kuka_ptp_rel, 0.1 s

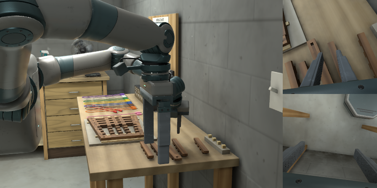R joints -11 120 18 123 -62 78 -142, 429 -423 263, 0 0 -100, 0 100 0, 128. L joints 98 28 -111 91 -105 94 136, 689 278 79, 14 48 -87, 96 -29 -1, 34. Torso joints 709. Base. Camera 235 -1193 550, 20 96 -19, 98 -21 -1

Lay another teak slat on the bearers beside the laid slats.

R: PTP_REL {A1 0.06, A2 0.02, A3 0.01, A4 0.08, A5 0.01, A6 0.00, A7 0.07}
L: PTP_REL {A1 -0.67, A2 -0.94, A3 0.22, A4 -1.86, A5 0.58, A6 0.43, A7 1.06}
